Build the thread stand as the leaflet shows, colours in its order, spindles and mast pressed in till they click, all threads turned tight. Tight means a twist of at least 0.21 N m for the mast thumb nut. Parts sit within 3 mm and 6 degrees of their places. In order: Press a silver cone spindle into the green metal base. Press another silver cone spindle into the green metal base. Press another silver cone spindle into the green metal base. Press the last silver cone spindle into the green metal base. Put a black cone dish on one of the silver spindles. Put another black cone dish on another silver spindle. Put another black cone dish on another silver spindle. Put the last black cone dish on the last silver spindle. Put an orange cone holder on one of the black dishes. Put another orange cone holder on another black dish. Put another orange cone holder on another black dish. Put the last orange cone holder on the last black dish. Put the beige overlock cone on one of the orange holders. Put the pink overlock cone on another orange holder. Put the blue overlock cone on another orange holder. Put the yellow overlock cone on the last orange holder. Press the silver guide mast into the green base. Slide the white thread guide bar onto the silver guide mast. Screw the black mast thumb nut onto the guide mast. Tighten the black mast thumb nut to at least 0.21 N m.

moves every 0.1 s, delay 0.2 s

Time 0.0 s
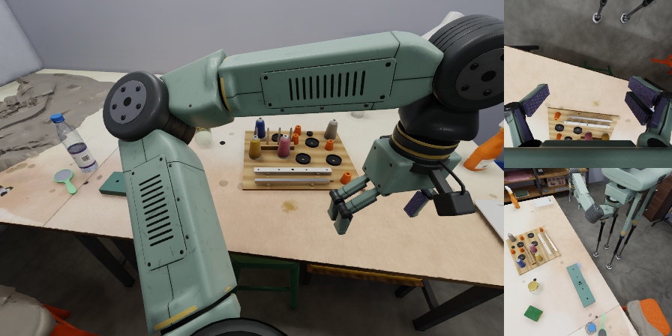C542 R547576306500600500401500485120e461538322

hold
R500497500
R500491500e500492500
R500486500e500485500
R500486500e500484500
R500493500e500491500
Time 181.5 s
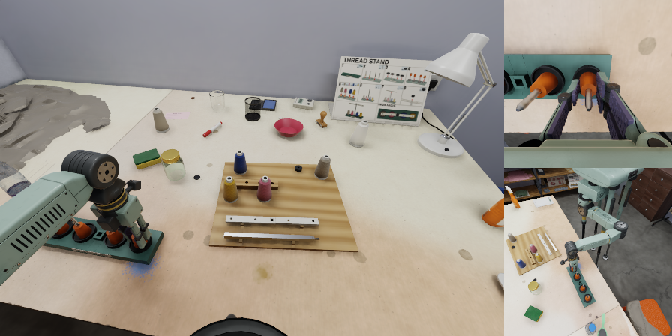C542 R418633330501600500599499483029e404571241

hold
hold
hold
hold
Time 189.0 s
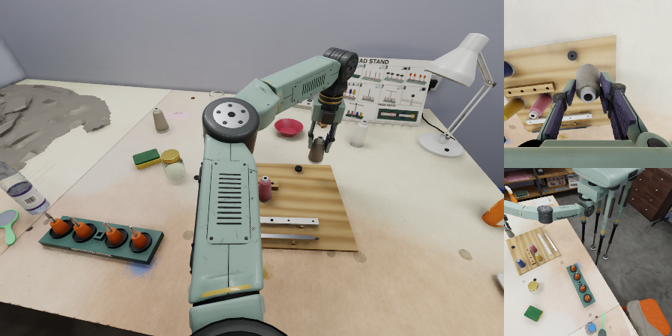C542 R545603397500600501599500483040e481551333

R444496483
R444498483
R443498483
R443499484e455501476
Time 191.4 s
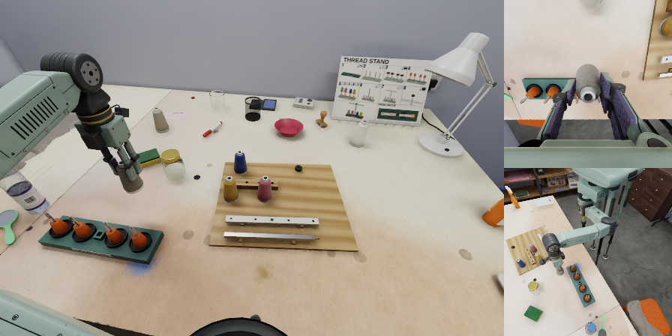C542 R408596355500600500599500483040e409552266

R445498484
R444498484
R444499484
R444500484
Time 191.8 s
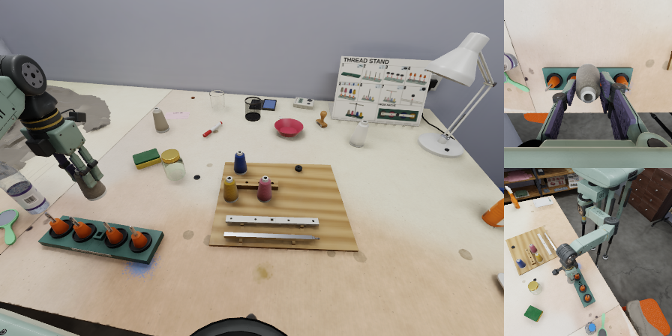C542 R385596349501600500599499483040e408553263

R447502484
R455505487
R463508490
R479511495
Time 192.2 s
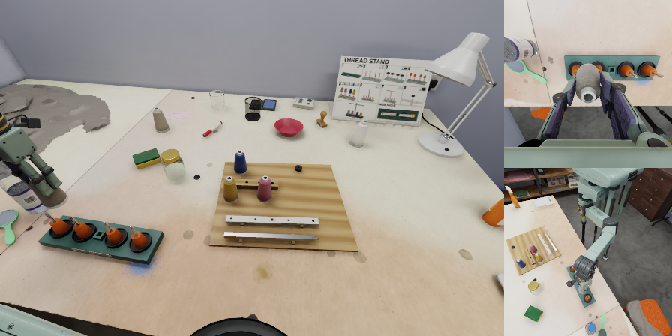C542 R363596342501600500599499483040e408555266

R491512499
R498508500
hold
hold
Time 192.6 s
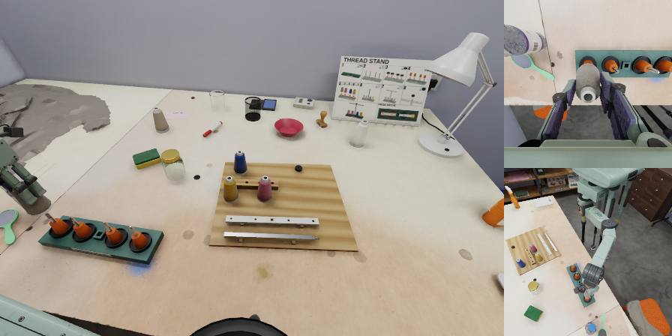C542 R357601340500600500599500483040e408557267

R501500501
hold
hold
hold
R500504500
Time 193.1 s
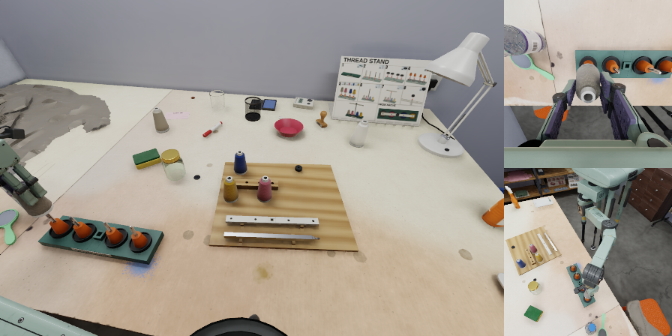C542 R357601340500600500599500483040e408557267

R501509500499500500500
R500513499
R500514500
R500519500
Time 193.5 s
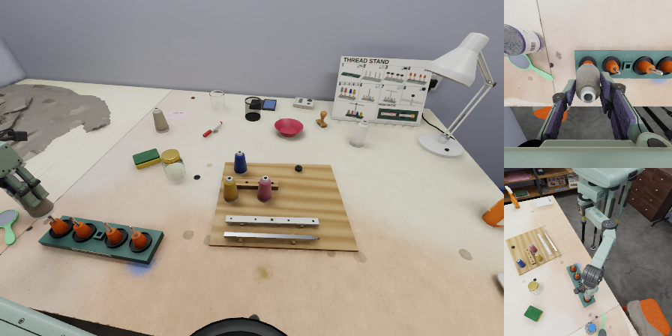C542 R358604340500600499599500483040e407558267

R500526500
R500533500
R500536500
R500530500
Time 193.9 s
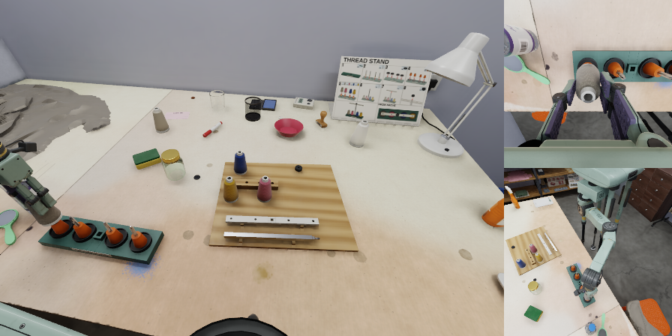C542 R357614340500600499599500483040e406563265

R500521500
R500509500
hold
hold
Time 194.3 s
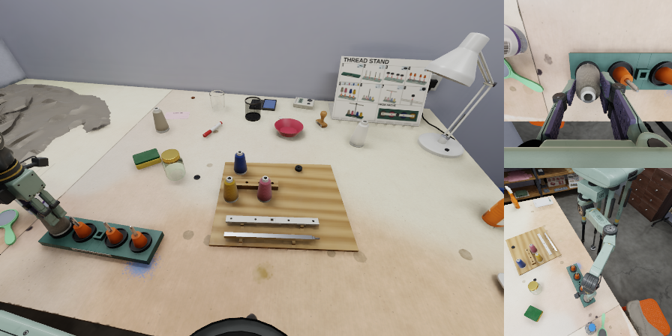C542 R358623340500600499599500483040e405568264

hold
R500500500500500500522
hold
hold
hold
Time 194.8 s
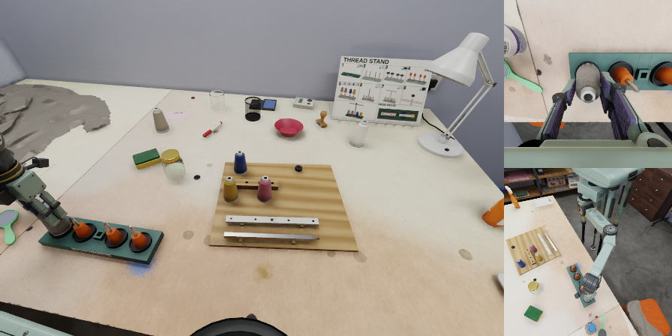C542 R358623340500600499599500483046e405568264

R500500500
hold
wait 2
R500489500
R501476500
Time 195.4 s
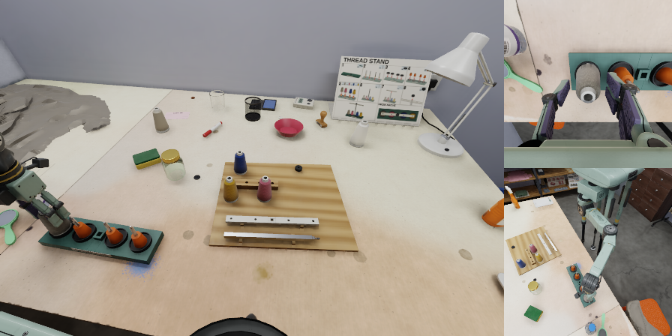C542 R358623340500600499599500483062e405568264

R506462502500499500500
R515458503
R530463507500498500500
R543473509500496500500
